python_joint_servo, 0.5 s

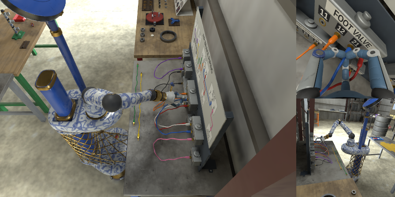R joints 51 51 64 123 18 -37 25, 657 49 210, 88 19 -44, 25 -96 8, 4, tips 0 -9 132, 8 4 128, -11 6 132. Torso joints 573. Base. Camera 475 -745 1305, -4 59 -81, 100 3 -3
arm.servo_j([0.891, 0.898, 1.122, 2.150, 0.321, -0.642, 0.436])
arm.gripper.move(0.004)
arm.move_thumb(0.000, -0.009, 0.132)
arm.move_index(0.008, 0.004, 0.128)
arm.move_middle(-0.011, 0.006, 0.132)
torso.move(0.573)
base.move(0.000, 0.000, 0.000)

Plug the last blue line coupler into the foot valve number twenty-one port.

arm.servo_j([0.886, 0.905, 1.116, 2.136, 0.316, -0.641, 0.435])
arm.gripper.move(0.000)
arm.move_thumb(0.000, -0.004, 0.130)
arm.move_index(0.007, 0.004, 0.129)
arm.move_middle(-0.005, 0.003, 0.129)
